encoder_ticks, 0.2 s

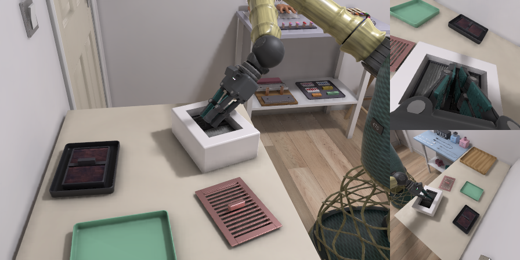R joints 125 36 66 126 64 58 83, 706 2 894, 68 22 -70, 32 -95 1, 11. Torso joints 394. Camera 843 818 1392, -9 -83 -55, -99 11 0
3474,2457,2796,3480,2778,2712,2992,11,394

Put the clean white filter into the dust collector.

3471,2455,2794,3480,2774,2712,2994,0,394
